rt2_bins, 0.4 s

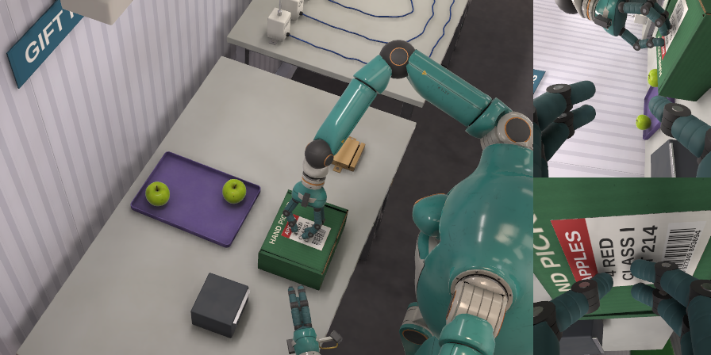R 449 11 104, 0 38 -93, -100 2 0, 14, tips 0 -16 145, 12 15 146, -12 15 147. L 387 237 168, 49 -87 3, -8 -8 -99, 45, tips 0 32 146, 12 -30 146, -12 -30 147. Base. Camera 216 1061 1763, 18 -57 -80, -94 -35 4

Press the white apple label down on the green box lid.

0 109 128 139 128 128 128 225 128 128 128 128 128 128 128 128 128 128 129 128 128 128 128 163 128 128 128 128 128 128 128 128 128 128 128 128
